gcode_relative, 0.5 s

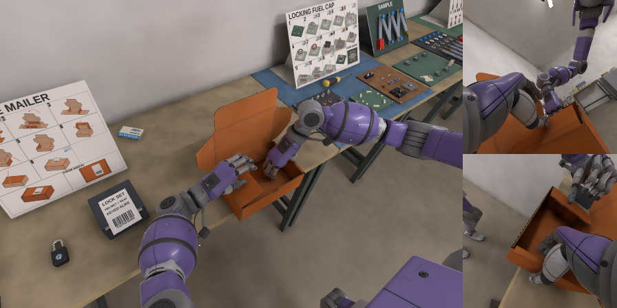R 473 -100 845, -2 -22 -98, 9 97 -22, 52, tips 15 15 124, 21 83 125, 4 80 125, -13 78 122. L 479 57 942, 5 -86 -50, -2 50 -87, 40, tips 15 -22 124, 21 -77 126, 4 -76 125, -12 -78 122. Base. Camera 183 341 1520, 51 -39 -77, -57 -82 3

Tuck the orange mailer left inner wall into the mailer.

T1 G91 G1 X0.0 Y0.0 Z0.0 A0.0 B0.0 C0.0 S52.6
T1 M100 (thumb) -0.1 -6.2 0.2
T1 M100 (index) 0.0 2.8 -0.3
T1 M100 (middle) 0.0 1.0 0.0
T2 G91 G1 X0.7 Y64.4 Z26.0 A0.7 B0.2 C5.0 S46.4
T2 M100 (thumb) 0.3 3.8 -0.4
